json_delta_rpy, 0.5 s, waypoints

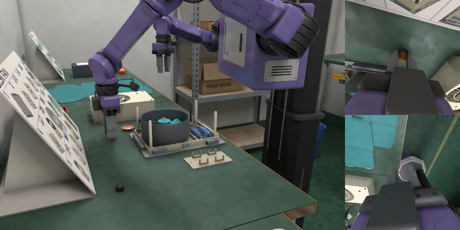R 312 -385 918, 0 0 -100, -85 -53 0, 31. L 550 98 820, 0 -1 -100, 23 -97 1, 25. Base. Camera 508 963 1163, -16 -93 -32, -98 17 -1

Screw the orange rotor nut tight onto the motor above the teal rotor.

{"right": {"position": {"x": -0.3, "y": 0.1, "z": 0.2}, "rotation": {"roll": -0.1, "pitch": 0.0, "yaw": 0.0}}, "left": {"position": {"x": -93.3, "y": 33.3, "z": 104.3}, "grip": 0.00}, "base": {"forward": -0.1, "left": 0.0, "turn_left": 0.0}}
